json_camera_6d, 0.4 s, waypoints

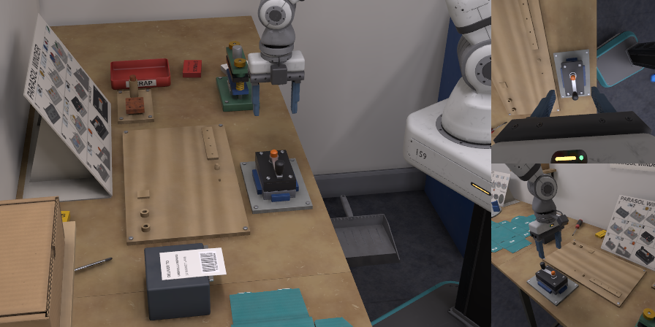R 62 -118 1729, 0 84 54, 99 -7 11, 70. Base. Camera 1020, 0 -84 -54
{"arm": {"position": [0.062, -0.118, 1.729], "rotation": [-0.131, -0.538, 0.833, 0.991, -0.072, 0.110], "gripper": 0.070}, "base": [0.000, 0.000, 0.000]}

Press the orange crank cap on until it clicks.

{"arm": {"position": [0.063, -0.102, 1.738], "rotation": [-0.131, -0.538, 0.833, 0.991, -0.073, 0.109], "gripper": 0.067}, "base": [0.000, 0.000, 0.000]}
